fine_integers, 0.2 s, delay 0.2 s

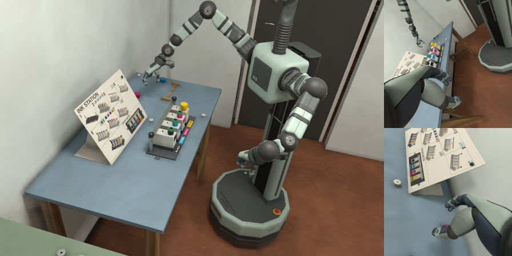R 555 -396 972, -1 0 -100, 100 -5 -1, 53, tips 13 7 104, 19 72 105, 6 72 105, -8 34 56. L 454 428 1011, 0 0 -100, 0 100 0, 39, tips 13 -14 105, 20 -65 105, 5 -65 105, -8 -34 56. Base. Camera 1070 1144 1864, -37 -72 -59, -91 41 7
55484,-39552,97191,-22713,-21566,59,5289,1252,655,10445,1946,7222,10512,571,7185,10483,-819,3369,5554,45377,42830,101136,53,31388,17,3858,1320,-1381,10470,1968,-6499,10525,526,-6499,10511,-815,-3356,5559,0,0,0

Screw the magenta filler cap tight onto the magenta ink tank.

59523,-48181,94016,-24328,-19912,-41,5329,1214,622,10442,1943,7243,10512,568,7205,10486,-817,3369,5564,45378,42861,101116,56,31397,20,3821,1338,-1370,10460,1970,-6546,10525,508,-6506,10523,-817,-3355,5569,-2,-11,3
